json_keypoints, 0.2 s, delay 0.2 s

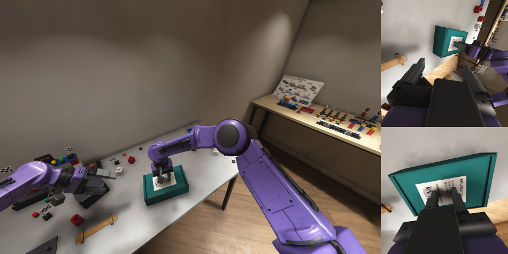R 537 -12 81, 1 0 -100, 3 -100 0, 36. L 516 218 189, 3 -74 -67, 2 -67 75, 94. Base. Camera 131 -26 691, 78 -24 -58, -30 -95 0
{"right": {"points": [536.2, -11.8, 201.5, 536.4, 16.0, 81.5, 538.2, -39.5, 81.5]}, "left": {"points": [512.0, 307.8, 268.7, 517.4, 180.5, 231.1, 514.7, 256.2, 146.4]}, "base": [0.0, 0.0, 0.000]}

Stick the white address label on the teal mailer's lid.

{"right": {"points": [536.4, 3.3, 209.0, 535.7, 31.0, 89.0, 537.6, -24.7, 89.0]}, "left": {"points": [514.5, 308.1, 267.7, 519.5, 180.7, 230.1, 516.6, 256.7, 145.2]}, "base": [-0.1, 0.0, 0.000]}
